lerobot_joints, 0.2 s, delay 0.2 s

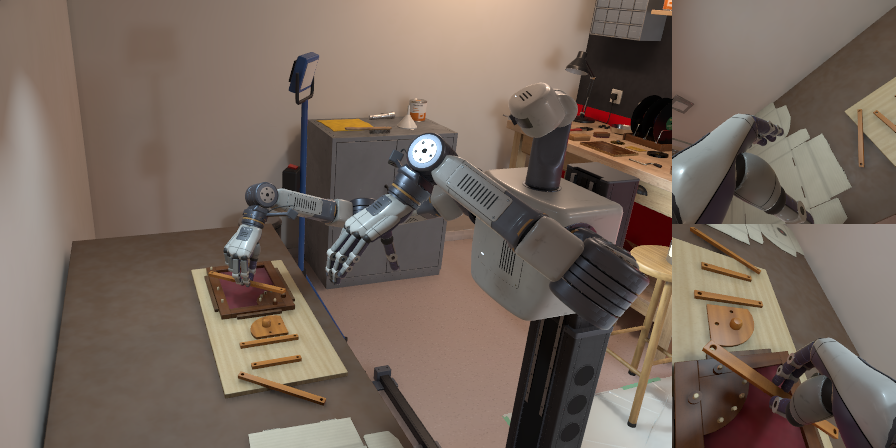R joints 48 47 -25 76 78 -81 -39, 623 -364 928, 0 1 -100, 68 73 0, 11, tips 15 32 125, 24 58 125, 7 58 125, -10 40 63, -22 39 57. L joints 116 43 -82 110 -98 93 -114, 519 141 1193, 0 0 -100, -100 0 0, 96, tips 15 12 123, 21 -106 124, 4 -106 125, -13 -107 122, -28 -104 102. Torso joints 673. Base. Camera 893 979 1651, -33 -86 -38, -94 34 4
{"right_j1.pos": 47.8, "right_j2.pos": 47.2, "right_j3.pos": -25.4, "right_j4.pos": 75.6, "right_j5.pos": 78.1, "right_j6.pos": -80.6, "right_j7.pos": -38.8, "right_grip.pos": 11, "right_thumb_x.pos": 15.3, "right_thumb_y.pos": 32.4, "right_thumb_z.pos": 125.1, "right_index_x.pos": 23.6, "right_index_y.pos": 58.5, "right_index_z.pos": 125.5, "right_middle_x.pos": 6.8, "right_middle_y.pos": 57.9, "right_middle_z.pos": 125.4, "right_ring_x.pos": -10.3, "right_ring_y.pos": 40.2, "right_ring_z.pos": 63.3, "right_little_x.pos": -21.7, "right_little_y.pos": 39.4, "right_little_z.pos": 57.2, "left_j1.pos": 115.6, "left_j2.pos": 42.7, "left_j3.pos": -82.2, "left_j4.pos": 109.9, "left_j5.pos": -97.9, "left_j6.pos": 92.8, "left_j7.pos": -113.5, "left_grip.pos": 100, "left_thumb_x.pos": 15.1, "left_thumb_y.pos": 12.0, "left_thumb_z.pos": 123.1, "left_index_x.pos": 21.1, "left_index_y.pos": -105.7, "left_index_z.pos": 124.2, "left_middle_x.pos": 4.0, "left_middle_y.pos": -106.2, "left_middle_z.pos": 125.3, "left_ring_x.pos": -12.6, "left_ring_y.pos": -106.9, "left_ring_z.pos": 121.5, "left_little_x.pos": -28.2, "left_little_y.pos": -104.4, "left_little_z.pos": 102.2, "t1.pos": 673.2, "forward.pos": 0.0, "left.pos": 0.0, "turn_left.pos": 0.0}

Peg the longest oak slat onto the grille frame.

{"right_j1.pos": 46.1, "right_j2.pos": 50.9, "right_j3.pos": -22.5, "right_j4.pos": 70.6, "right_j5.pos": 75.2, "right_j6.pos": -76.0, "right_j7.pos": -35.2, "right_grip.pos": 0, "right_thumb_x.pos": 15.4, "right_thumb_y.pos": 38.4, "right_thumb_z.pos": 123.6, "right_index_x.pos": 23.3, "right_index_y.pos": 56.6, "right_index_z.pos": 124.9, "right_middle_x.pos": 6.6, "right_middle_y.pos": 55.3, "right_middle_z.pos": 124.4, "right_ring_x.pos": -10.4, "right_ring_y.pos": 40.3, "right_ring_z.pos": 63.7, "right_little_x.pos": -21.3, "right_little_y.pos": 39.5, "right_little_z.pos": 57.4, "left_j1.pos": 115.6, "left_j2.pos": 42.7, "left_j3.pos": -82.2, "left_j4.pos": 109.9, "left_j5.pos": -97.9, "left_j6.pos": 92.8, "left_j7.pos": -113.6, "left_grip.pos": 100, "left_thumb_x.pos": 15.0, "left_thumb_y.pos": 12.0, "left_thumb_z.pos": 123.1, "left_index_x.pos": 21.1, "left_index_y.pos": -105.7, "left_index_z.pos": 124.2, "left_middle_x.pos": 3.9, "left_middle_y.pos": -106.2, "left_middle_z.pos": 125.3, "left_ring_x.pos": -12.6, "left_ring_y.pos": -106.9, "left_ring_z.pos": 121.5, "left_little_x.pos": -28.2, "left_little_y.pos": -104.4, "left_little_z.pos": 102.2, "t1.pos": 673.2, "forward.pos": 0.0, "left.pos": 0.2, "turn_left.pos": 0.0}
